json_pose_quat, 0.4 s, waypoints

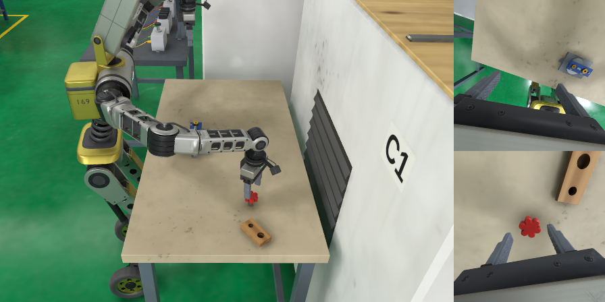R 502 -438 928, 0 0 -100, -63 -78 0, 69. L 349 250 1207, 0 0 -100, 0 -100 0, 110. Base. Camera 244 -1372 1820, 14 78 -60, 99 -16 2
{"right": {"position": [0.502, -0.438, 0.928], "rotation": [0.002, -0.942, 0.334, 0.000], "gripper": 0.069}, "left": {"position": [0.349, 0.250, 1.207], "rotation": [0.000, 1.000, 0.001, 0.000], "gripper": 0.110}, "base": [0.000, 0.000, 0.000]}

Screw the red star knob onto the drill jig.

{"right": {"position": [0.501, -0.437, 0.890]}, "left": {"position": [0.349, 0.250, 1.206]}}
